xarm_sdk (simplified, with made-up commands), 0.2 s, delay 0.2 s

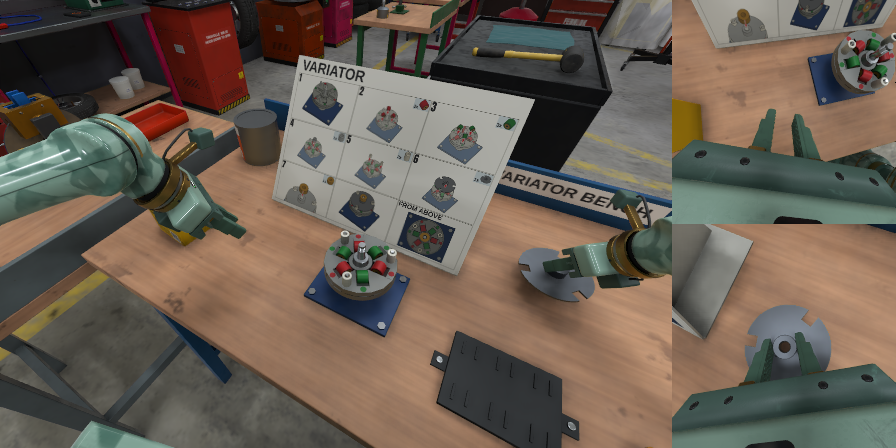R 537 -317 72, 47 17 -87, 36 -93 1, 31. L 420 270 158, 39 -32 -86, -64 -77 -1, 24. Base. Camera 121 18 518, 68 16 -72, 23 -97 0
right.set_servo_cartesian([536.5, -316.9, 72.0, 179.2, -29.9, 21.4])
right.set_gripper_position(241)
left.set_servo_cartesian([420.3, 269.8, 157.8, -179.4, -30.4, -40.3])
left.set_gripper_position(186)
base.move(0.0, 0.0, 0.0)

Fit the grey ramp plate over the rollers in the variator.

right.set_servo_cartesian([517.3, -253.6, 162.4, 179.6, -25.4, 45.8])
right.set_gripper_position(165)
left.set_servo_cartesian([420.1, 270.0, 157.8, -179.4, -30.4, -40.3])
left.set_gripper_position(191)
base.move(-0.1, 0.1, 0.0)
